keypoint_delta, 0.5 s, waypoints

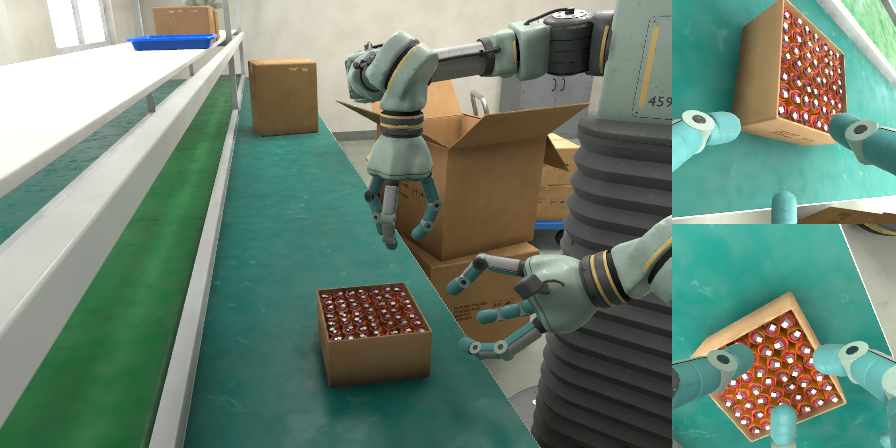R 87 302 711, -1 100 -1, 62 0 -78, 44, tips 0 -30 147, 26 15 147, -26 15 147. L 167 358 567, -73 53 43, -46 -85 27, 64, tips 0 40 146, 35 -19 147, -35 -20 147. Camera 1223, -1 37 93, 100 2 0

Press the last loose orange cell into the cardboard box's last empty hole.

R501495519499501505505501498t500500500i501501499m500500500 L512488493498496501502503499t500500500i501499500m499500500
